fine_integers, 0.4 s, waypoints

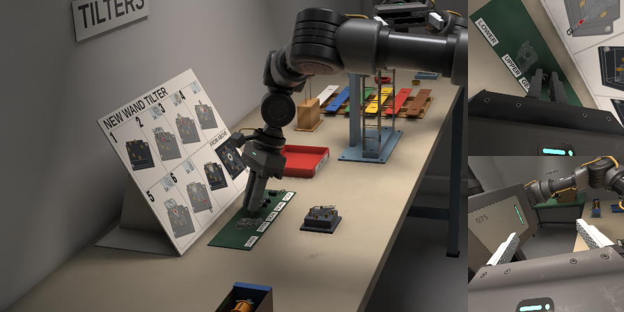R 377 -72 355, -50 86 -7, 87 50 0, 110. L 638 229 30, 22 26 -94, 76 -65 0, 16. Base. Camera -24 1592 672, 43 -84 -33, -90 -44 -6
37650,-7236,35480,-8487,-14743,-7929,11000,63777,22859,3006,-26897,-12365,-4713,1598,0,0,0

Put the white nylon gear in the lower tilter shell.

37631,-7223,35509,-8483,-14744,-7933,11000,63764,22873,3425,-26907,-12358,-4716,573,86,0,0
